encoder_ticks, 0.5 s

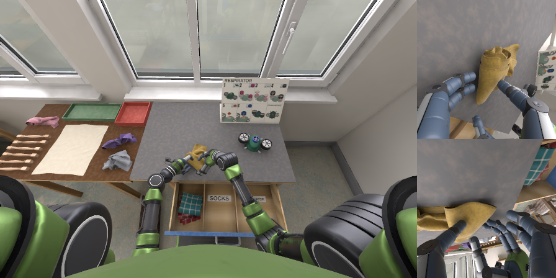R joints -24 -8 106 13 -51 -139, 433 56 802, -7 65 -76, -99 5 14, 70, tips 0 -45 146, 12 43 147, -12 42 147. L joints 4 -25 110 80 -43 94, 447 111 802, 50 -40 -77, 59 -49 64, 38, tips 0 28 146, 12 -27 147, -12 -27 146. Torso joints 609. Base. Head 0 57. Camera 101 0 1601, 54 0 -84, 0 -100 0
1770,1954,3251,2201,1466,469,70,0,-45,146,12,43,147,-12,42,147,2090,1762,3304,2961,1562,3112,38,0,28,146,12,-27,147,-12,-27,146,609,0,0,2048,2049,2699

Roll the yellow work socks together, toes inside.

1770,1954,3231,2204,1485,464,70,0,-44,145,12,43,147,-12,43,147,2090,1762,3304,2961,1562,3112,38,0,28,146,12,-27,147,-12,-27,146,609,0,0,2048,2049,2699
